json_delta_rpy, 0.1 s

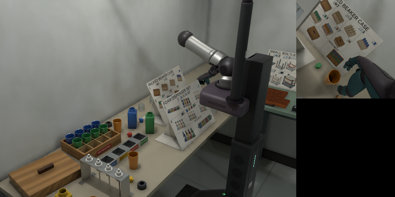R 374 -267 133, 0 0 -100, 94 35 0, 56, tips 15 11 124, 24 82 125, 6 82 126, -10 40 66, -21 40 59. Base. Camera -648 1510 1026, 59 -68 -43, -76 -65 0

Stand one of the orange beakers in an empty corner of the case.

{}
